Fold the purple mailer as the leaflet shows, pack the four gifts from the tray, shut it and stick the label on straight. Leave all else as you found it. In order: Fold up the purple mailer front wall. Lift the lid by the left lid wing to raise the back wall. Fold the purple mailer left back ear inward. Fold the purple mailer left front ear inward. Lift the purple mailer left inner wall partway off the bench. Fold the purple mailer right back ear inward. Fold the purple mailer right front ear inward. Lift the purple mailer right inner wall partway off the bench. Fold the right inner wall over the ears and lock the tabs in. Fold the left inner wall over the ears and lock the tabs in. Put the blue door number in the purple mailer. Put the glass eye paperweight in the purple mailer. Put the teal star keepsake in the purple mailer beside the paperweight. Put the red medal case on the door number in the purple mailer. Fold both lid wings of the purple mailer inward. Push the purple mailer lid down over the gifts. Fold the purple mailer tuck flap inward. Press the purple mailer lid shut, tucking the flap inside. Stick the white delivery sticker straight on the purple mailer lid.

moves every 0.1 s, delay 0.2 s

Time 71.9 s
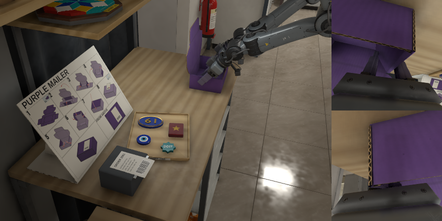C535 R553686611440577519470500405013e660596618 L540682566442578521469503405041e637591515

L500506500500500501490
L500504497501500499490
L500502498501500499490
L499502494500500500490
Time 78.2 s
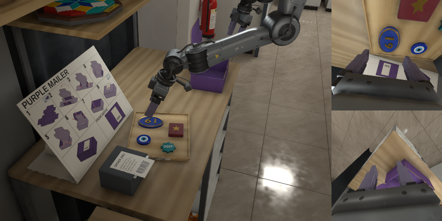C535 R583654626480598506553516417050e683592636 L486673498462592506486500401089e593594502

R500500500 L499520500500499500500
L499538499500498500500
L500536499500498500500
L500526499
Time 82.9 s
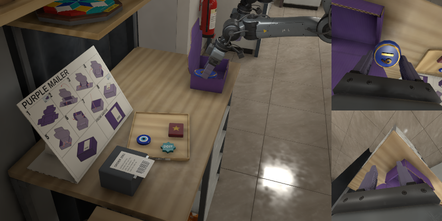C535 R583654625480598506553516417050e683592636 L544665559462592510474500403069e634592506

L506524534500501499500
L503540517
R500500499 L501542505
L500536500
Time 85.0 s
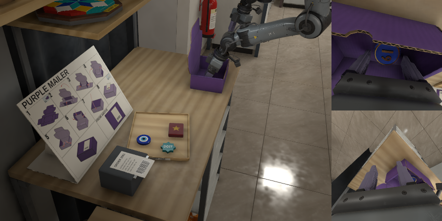C535 R583654626480598506553516417050e683592636 L547684578462592511473500404080e626594519

L495469476499498500497
L493487458499496500500
L491496450500495500500
L490499450500495500500
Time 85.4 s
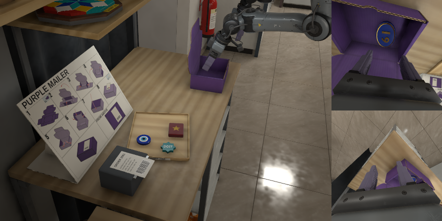C535 R583654626480598506553516417050e683592636 L546666573462592510474500404072e630594511

L487500450500495500500
L484500450500495500500
L480501453500495501500
L477502455500496501500
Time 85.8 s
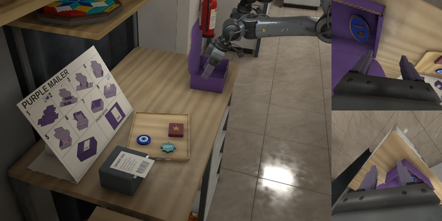C535 R583654625480598506553516417050e683592636 L540665547462592507482500402072e638591502

L472503458500496500500
L468504460500496500500
L467504462500496500500
L467504462500496500500
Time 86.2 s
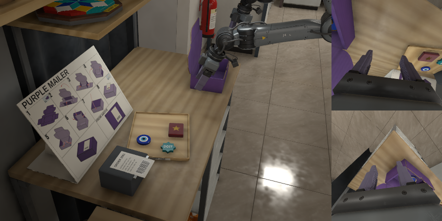C535 R583654625480598506553516417050e683592636 L529666527461592505489500401072e634592503

L466504462500496501500
L465504462500496501500
L466505462500496500500
L466504462500497500500
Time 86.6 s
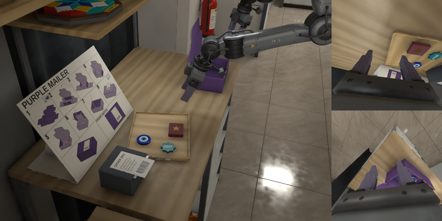C535 R583654625480598506553516417050e683592636 L515668510460592502495500400072e622595504

L466504462499497500500
L466504462499496500500
L466504462500496500500
L466504462500496500500
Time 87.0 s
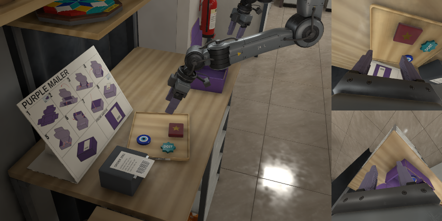C535 R583654625480598506553516417050e683592636 L501670495460592500499500400072e610596502

L466504462500496501500
L469504465500496501500
L481502479
hold
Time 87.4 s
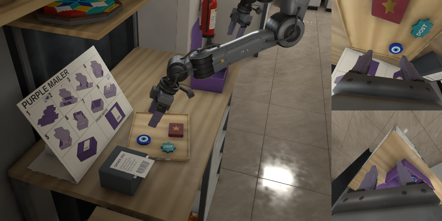C535 R583654625480598506553516417050e683592636 L486672478460592498505500400072e592593496

hold
hold
L499520498
L498538496
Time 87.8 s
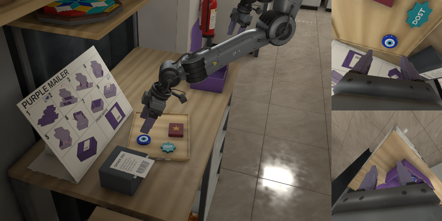C535 R583654626480598506553516417050e683592636 L482673473460591497507500400072e586591494

L498536497
L499525499
L501513500
L501504501
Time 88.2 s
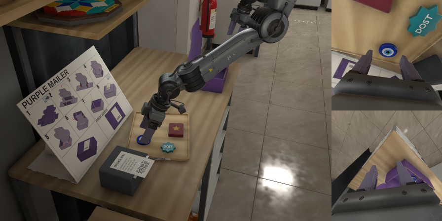C535 R583654625480598506553516417050e683592636 L481686471460591497507500400072e576587492

hold
hold
L500500500500500500495
hold
hold
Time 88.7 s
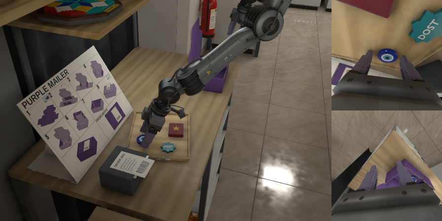C535 R583654625480598506553516417050e683592636 L481688472459591497507500400072e575586492

hold
L500500500500500500495
hold
L500500500500500500495
hold
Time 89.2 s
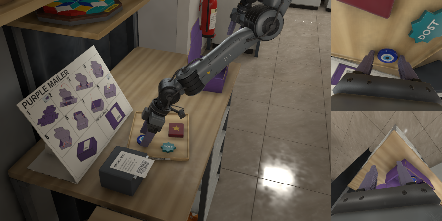C535 R583654625480598506553516417050e683592636 L481688472459591497507500400062e575586492

L500500500500500500495
hold
L500500500500500499495
hold
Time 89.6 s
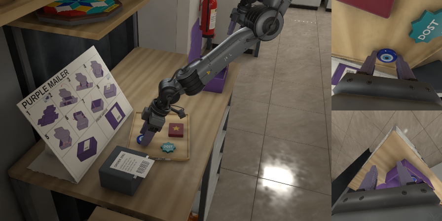C535 R583654625480598506553516417050e683592636 L481688472459591497507500400052e575586492

L500500500500500500500
hold
L500500500500500500495
hold
hold
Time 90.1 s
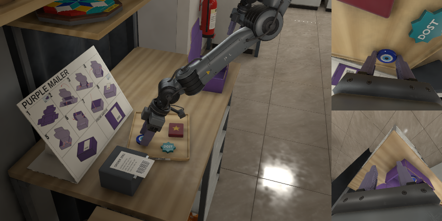C535 R583654625480598506553516417050e683592636 L481688472460592497507500400050e575586492

L500479500
L501459502
L511457510500501500500
L519464521500503500500
L528478531500504500500
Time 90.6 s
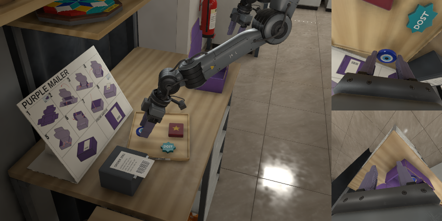C535 R583654625480598506553516417050e683592636 L482674473460592497507500400050e586591494

L533490537500504500500
L535497540501504500500e541507517
L535498540501504500500e539504516
L534498539500504500500e538501511
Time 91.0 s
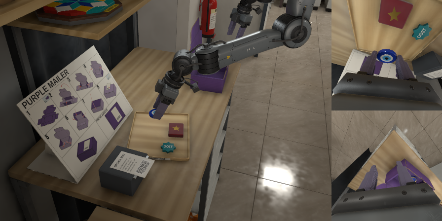C535 R583654625480598506553516417050e683592636 L494668487460592499501500400050e600595498

L534498538500505500500
L534498539500505500500
L534497539500504500500
L535497539500504500500
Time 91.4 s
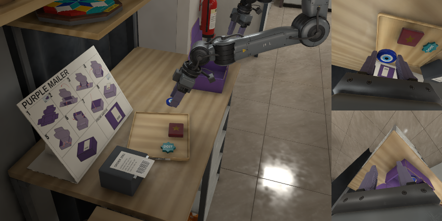C535 R583654625480598506553516417050e683592636 L511667506460592502494500400050e621595504

L535498539500505500500
L534498539500505500500
L533497539500504500500
L532498540500504500500
